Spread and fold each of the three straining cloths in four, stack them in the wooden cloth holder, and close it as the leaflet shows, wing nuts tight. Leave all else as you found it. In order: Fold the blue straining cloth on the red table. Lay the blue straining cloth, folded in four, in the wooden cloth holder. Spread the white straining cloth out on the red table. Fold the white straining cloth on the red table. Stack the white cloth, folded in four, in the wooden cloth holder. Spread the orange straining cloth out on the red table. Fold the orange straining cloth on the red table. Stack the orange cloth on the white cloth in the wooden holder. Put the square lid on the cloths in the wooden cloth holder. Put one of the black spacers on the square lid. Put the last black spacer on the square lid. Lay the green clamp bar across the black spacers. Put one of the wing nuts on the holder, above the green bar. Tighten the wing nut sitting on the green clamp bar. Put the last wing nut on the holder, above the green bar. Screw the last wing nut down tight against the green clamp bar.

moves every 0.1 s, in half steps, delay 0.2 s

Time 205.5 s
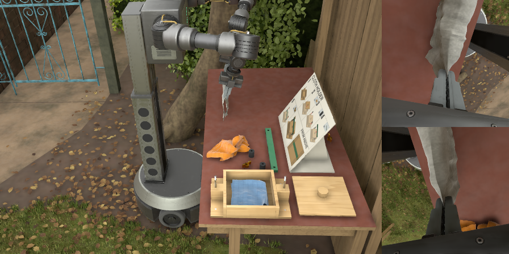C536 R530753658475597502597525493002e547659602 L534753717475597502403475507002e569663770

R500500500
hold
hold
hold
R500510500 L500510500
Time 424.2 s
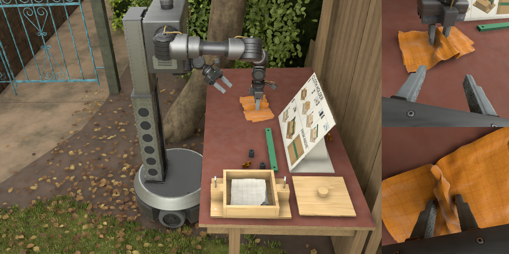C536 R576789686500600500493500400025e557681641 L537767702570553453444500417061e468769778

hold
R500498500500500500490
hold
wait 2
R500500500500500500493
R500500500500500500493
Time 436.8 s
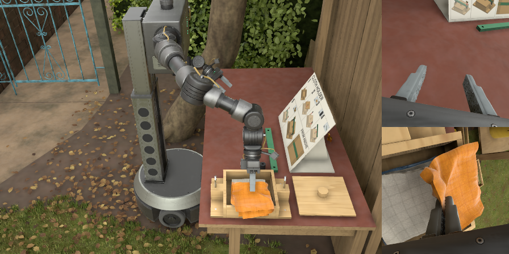C536 R546770514497588453494453412003e496678558 L537767702570553453444500417061e468770778

R501520540492500500500
R501516540490500502500
R502512541492500500500
R504512542492500500500
R502508535493500502500
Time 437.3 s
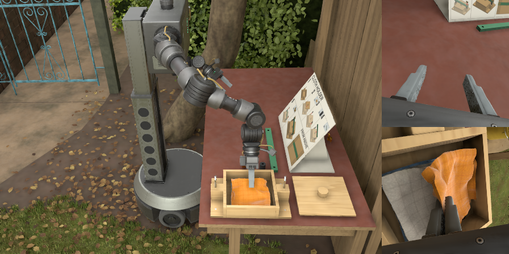C536 R546775524496585447494447416003e499681559 L537767702570553453444500417061e468770778

R502504524
R500502511497500500500
hold
R499500501
hold
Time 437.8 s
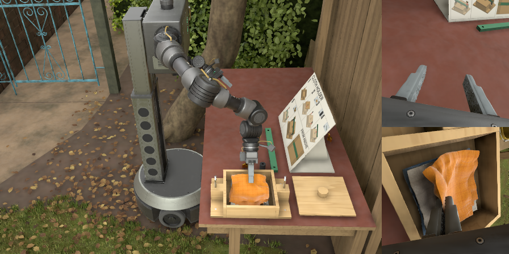C536 R547777532496582443495442418003e503683561 L538767702570553453444500417061e468770778

hold
hold
R501502501500500500510
R500504503497500500513
hold
R502502504
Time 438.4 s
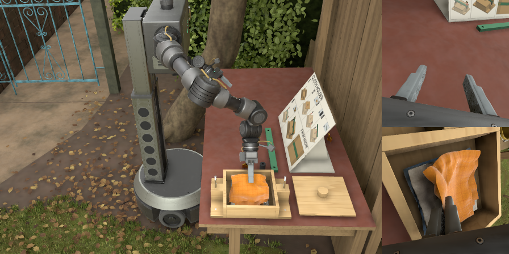C536 R547777532496582442495442419003e503683561 L537767702570553453444500417061e468770778

hold
R500500503
R500500503
R499498504
R500494508
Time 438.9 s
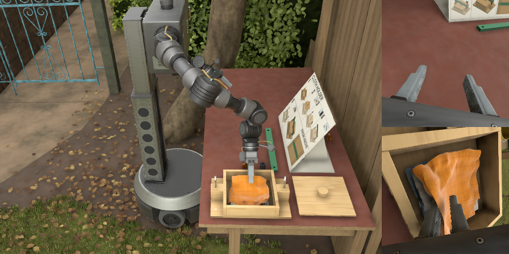C536 R547778533496581441495441419016e504683561 L537767702570553453444500417061e468770778

R500488511
R500482514
R502478516
R502476518e506486503
R502474518e509482503 Le497500497
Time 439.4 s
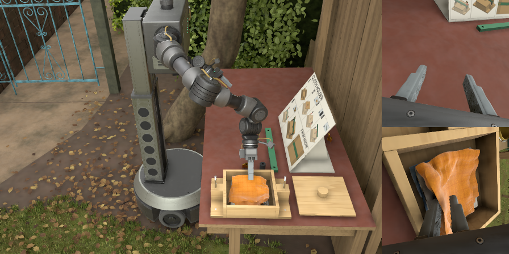C536 R547775535496581441495441419016e504683561 L537767702570553453444500417061e468770778

R502470521501500501500e507476501
R499466524503500500500e504472501
R502456527506500500500e501466499
R501448531508500500503e500456500
R501438534511500500500e499442501
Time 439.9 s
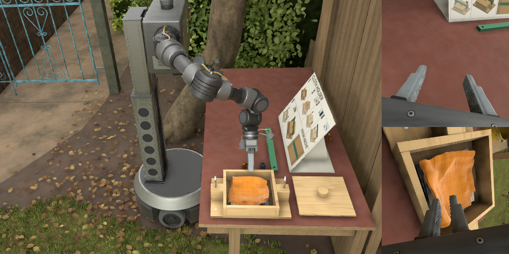C536 R548767541497582442495442418016e505677562 L538767702570553453444500417061e468769778

R502434538514502500506e490444499
R502438541517502500500e487450499
R501448545517500500500e490452502
R497456550517500500500e493454504
R493458557517500500505e493458504
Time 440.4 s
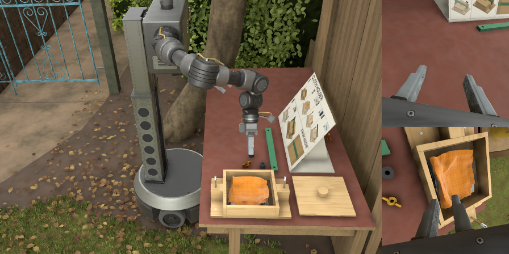C536 R548752550497588453494453412022e503664561 L537767702570553453444500417061e467770778

R489462564517500500500e493464504
R486466570518500501504e493468504
R483472573520500499500e487472502
R482476571520500499500
R487486546
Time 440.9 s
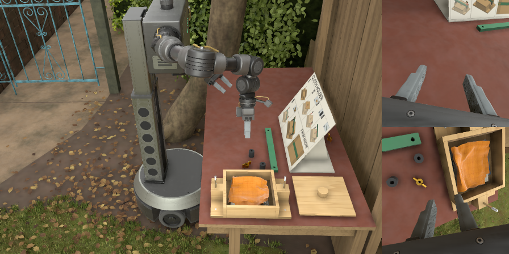C536 R546742566498594467494467406031e501654562 L537767702570553453444500417061e468769778

R495496517
hold
hold
R500500500
R499496501 L500496500
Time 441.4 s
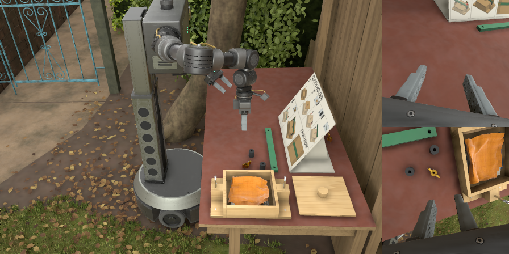C536 R544739574498596473494473404031e499651562 L538767702570553453444500417061e468769778

R499486501e500486500 L500486500e497486497
R500470500e500470500 L500472500e500470500
R500456500e500458500 L499458501e497458497
R500446500e497454500 L499446501e491456483
R500448500e497454500 L499446501e490456482
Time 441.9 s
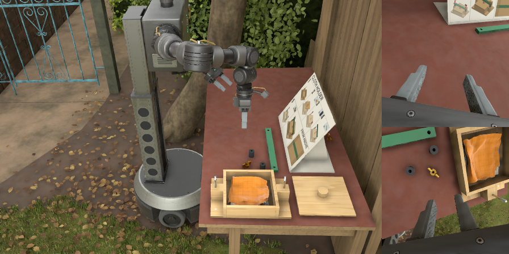C536 R544735574498596473494473404031e499648562 L538763702570553453444500417061e467767777

R500454500e499456499 L500452500e496456490
R500460500e500458500 L500460500e500458500
R501460501e500458500 L500460500e501458501
R501458501e500458500 L500460500e501458501
R500460500e500460500 L500462500e502458504
